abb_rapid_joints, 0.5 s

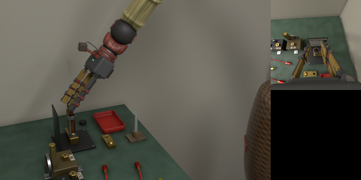R joints 4 22 42 80 85 25 64, 757 61 158, 52 37 -77, 57 -82 -1, 39. Torso joints 309. Camera 369 988 654, 18 -89 -42, -98 -20 1
MoveAbsJ [4.3,22.3,42.1,80.2,85.1,24.5,63.7], vmax, fine, tool0;
g_MoveTo 38.5;
Set_torso [309.1];

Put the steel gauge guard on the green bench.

MoveAbsJ [4.4,24.0,47.6,75.7,91.6,24.6,56.3], vmax, fine, tool0;
g_MoveTo 22.5;
